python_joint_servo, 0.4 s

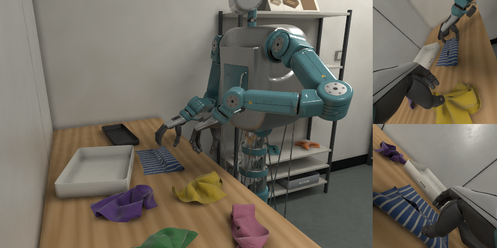R joints 6 15 -46 113 -28 -67 53, 419 -78 76, 28 0 -96, 96 0 28, 60, tips 15 9 124, 21 84 125, 4 84 125. L joints 16 63 -30 124 62 -55 -6, 382 241 152, 0 0 -100, -67 74 0, 29, tips 15 -25 124, 21 -69 126, 4 -69 125. Torso joints 376. Base. Camera 800 1097 532, -36 -89 -29, -92 38 -2
right.servo_j([0.112, 0.265, -0.797, 1.964, -0.496, -1.177, 0.920])
right.gripper.move(0.060)
right.move_thumb(0.015, 0.009, 0.124)
right.move_index(0.021, 0.084, 0.125)
right.move_middle(0.004, 0.084, 0.125)
left.servo_j([0.285, 1.097, -0.529, 2.162, 1.083, -0.959, -0.099])
left.gripper.move(0.029)
left.move_thumb(0.015, -0.025, 0.124)
left.move_index(0.021, -0.069, 0.126)
left.move_middle(0.004, -0.069, 0.125)
torso.move(0.376)
base.move(0.000, 0.000, 0.000)

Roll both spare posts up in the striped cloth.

right.servo_j([0.109, 0.267, -0.785, 1.880, -0.476, -1.116, 0.942])
right.gripper.move(0.058)
right.move_thumb(0.015, 0.010, 0.124)
right.move_index(0.021, 0.083, 0.125)
right.move_middle(0.004, 0.083, 0.125)
left.servo_j([0.285, 1.097, -0.529, 2.162, 1.083, -0.960, -0.099])
left.move_index(0.021, -0.068, 0.126)
